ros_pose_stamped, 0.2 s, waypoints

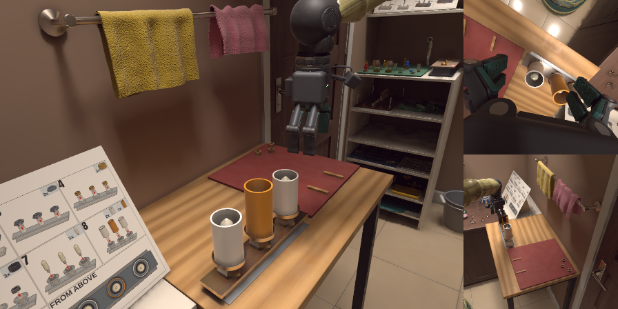R 627 -13 1074, 0 -1 -100, -8 100 -1, 112. Camera 444 556 1315, 50 -76 -41, -85 -53 -6
pose: {position: {x: 0.6275, y: -0.0129, z: 1.0741}, orientation: {x: -0.041, y: 0.999, z: -0.004, w: 0.001}}
gripper: {position: 0.1118}

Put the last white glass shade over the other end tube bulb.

pose: {position: {x: 0.6218, y: -0.0123, z: 1.0939}, orientation: {x: -0.041, y: 0.999, z: -0.004, w: -0.002}}
gripper: {position: 0.1120}
